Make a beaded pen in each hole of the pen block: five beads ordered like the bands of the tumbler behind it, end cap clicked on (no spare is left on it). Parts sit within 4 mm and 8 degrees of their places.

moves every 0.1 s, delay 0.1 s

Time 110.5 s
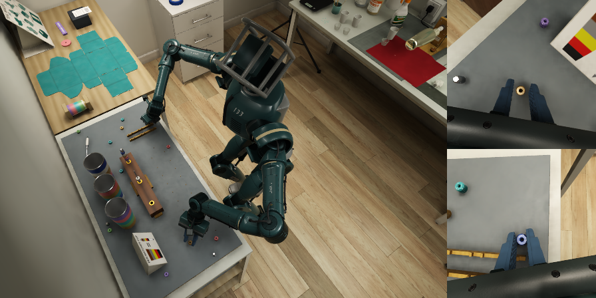C558 R399814500463586534567500574017e439738547 L463807334477587456411500546026e538732326

hold
hold
R501493493500499500500
R502485483500497500500
R504477468500491500500
R505473454500485500500e490486476 Le500501500
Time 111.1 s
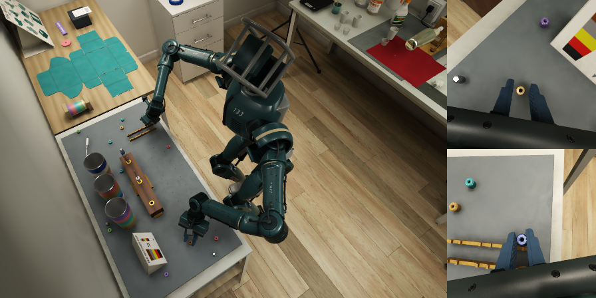C558 R400808492460586531562500578016e437736544 L463807334477587456411500546026e538732326

R506473445500480499500e489484472
R505474444500477499500e491485472
R505476445499475500500
R506478445499474500500
R506478444500473500500
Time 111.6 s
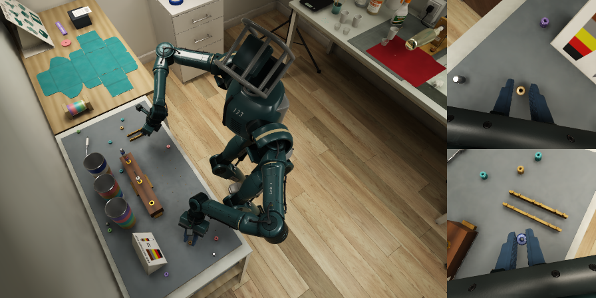C558 R403795465452587514527500596016e433730531 L463807334477587456411500546026e538732326

R505479444500473500500
R505479444499474500500e498488472
R506480444499474500500
R506480443500475500500
R505481443500476500500
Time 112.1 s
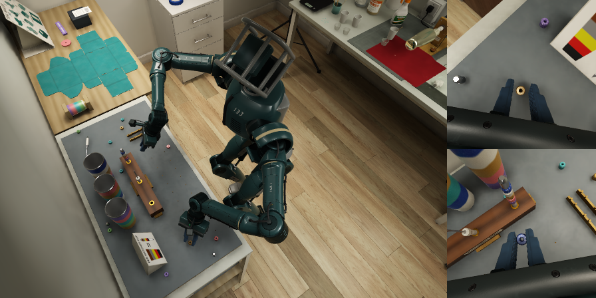C558 R406783430452587487473500596016e431724511 L463807334477587456411500546026e538732326

R504482444499478500500
R503484448499481500500
R500490461499487500500
R497495476500493500500
R497498490500497500500
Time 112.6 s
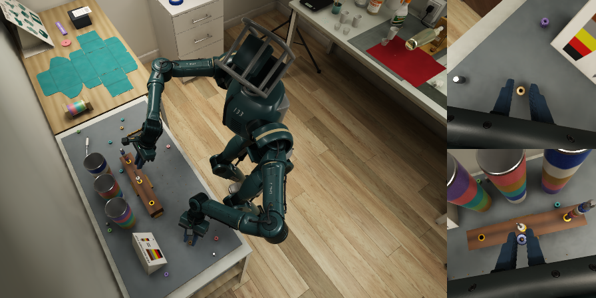C558 R406776406459587473446500584016e433724495 L463807334477587456411500546026e538732326

hold
hold
hold
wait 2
R494501497
R489503494
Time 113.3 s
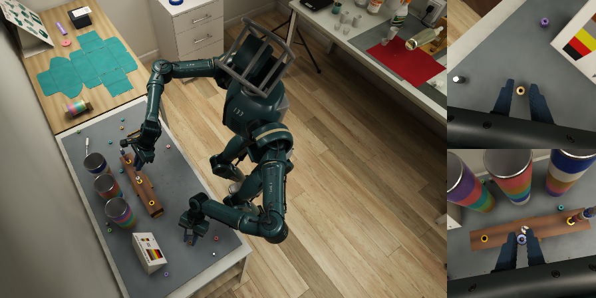C558 R406775405459587472445500583016e433724495 L463807334477587456411500546026e538732326

R489503494
R491503496
R496505498
R499508499
R500512499
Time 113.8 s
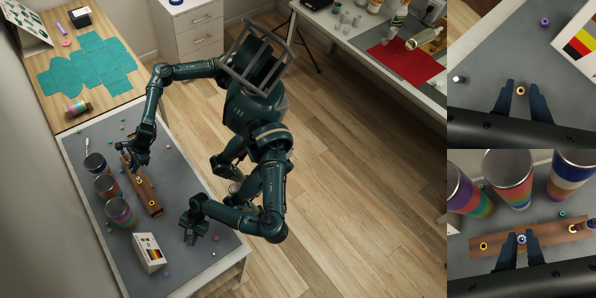C558 R401778403459587472445500584016e433726492 L463807334477587456411500546026e538732326

R500516499
R500521500
R500525500e500508500
R500525500
R500522500
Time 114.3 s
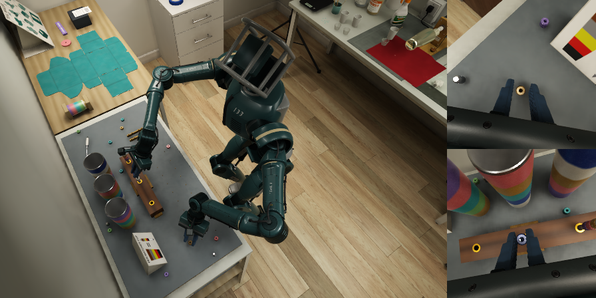C558 R401789403459587472445500583016e433731491 L463807334477587456411500546026e538732326

R500514500
R500505500500500501510
R500501500
hold
hold
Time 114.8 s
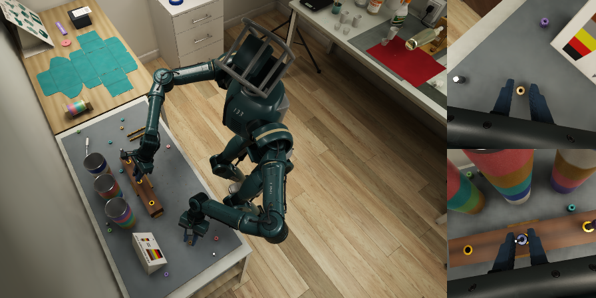C558 R401794403458587472445500584026e433733491 L463807334477587456411500546026e538732326

hold
hold
hold
hold
hold
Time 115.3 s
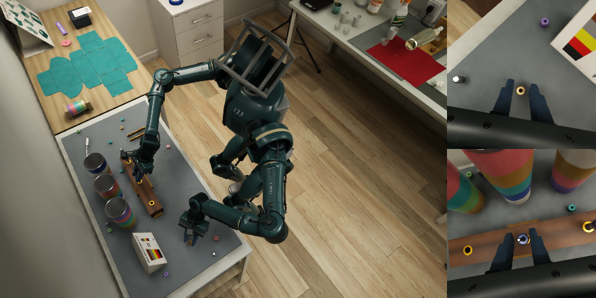C558 R401794403458587472445500584026e433733491 L463807334477587456411500546026e538732326

hold
hold
hold
hold
R507496505
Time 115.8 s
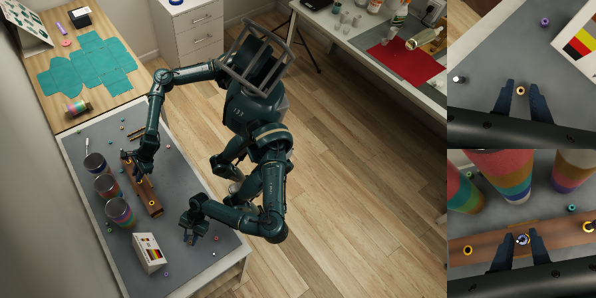C558 R401794403458587472445500584026e433733491 L463807334477587456411500546026e538732326

R513491513
R517486526500501500500
R516484539500503500500
R505487548500505500500
R491493552500506499500
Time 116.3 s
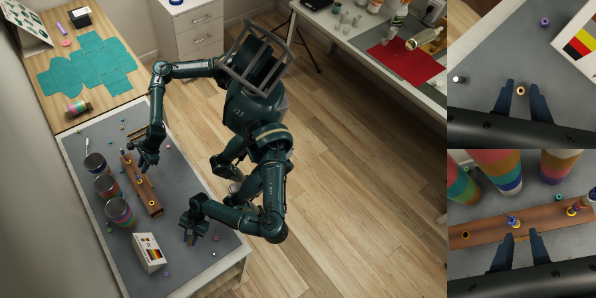C558 R408788416457586473447500585026e431727507 L463807334477587456411500546026e538732326

R480499552500507499500
R475503550501508499500e503498542
R472506549501508500500
R471507548500509500500
R471508547500509500500
